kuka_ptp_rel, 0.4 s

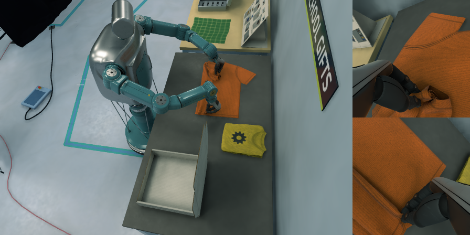R joints 81 20 -78 59 69 -82 38, 583 -154 28, -52 0 -85, 85 0 -52, 0, tips 15 40 125, 22 50 126, 6 49 126. L joints 73 22 -68 73 42 -96 95, 598 181 29, -17 -20 -97, -60 -76 26, 0, tips 14 -37 125, 23 -50 126, 4 -50 126. Torso joints 263. Base. Camera 724 -1012 1230, -23 53 -82, 97 21 -13

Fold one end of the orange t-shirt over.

R: PTP_REL {A1 0.08, A2 -0.41, A3 0.04, A4 -0.80, A5 -0.25, A6 0.37, A7 -0.31}
L: PTP_REL {A1 0.14, A2 -0.30, A3 -0.49, A4 -0.07, A5 -1.02, A6 -0.39, A7 0.76}
